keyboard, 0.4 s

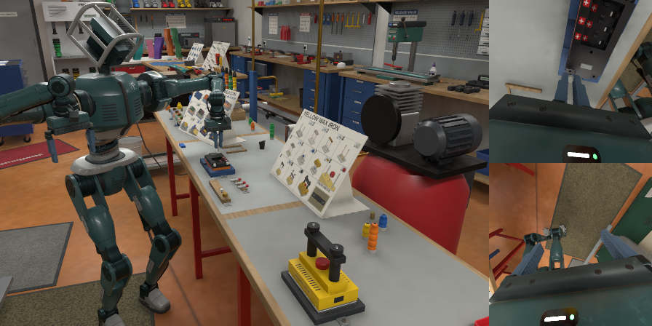R -529 390 1119, 0 100 0, -65 0 -76, 110. L -122 539 1637, -1 100 1, -94 0 -34, 10. Base. Camera 622, 0 36 93, 100 1 0

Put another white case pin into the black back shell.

L> f14 w1 x10
